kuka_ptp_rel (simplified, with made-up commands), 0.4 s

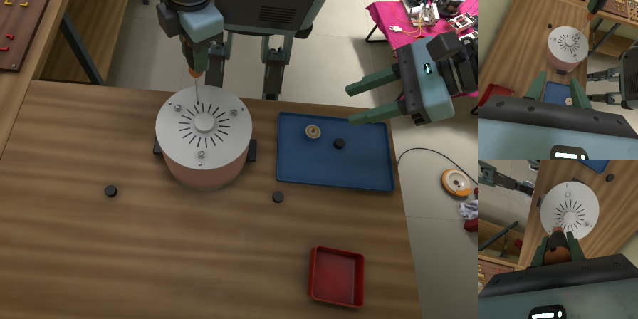R joints 139 34 -94 124 -65 87 -37, 347 -105 302, 0 0 -100, 81 59 0, 33. L joints 121 64 -86 117 127 -63 139, 425 165 322, 1 -71 -71, -100 -1 0, 46. Torso joints 448. Base. Camera 718 -31 730, -40 4 -92, -7 100 7

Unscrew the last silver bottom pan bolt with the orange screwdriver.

R: PTP_REL {A1 5.48, A2 -4.24, A3 -5.65, A4 -1.87, A5 3.16, A6 -5.38, A7 46.64}
R: GRIP(0.4)
L: PTP_REL {A1 0.06, A2 -0.01, A3 0.03, A4 0.00, A5 0.01, A6 -0.03, A7 0.04}
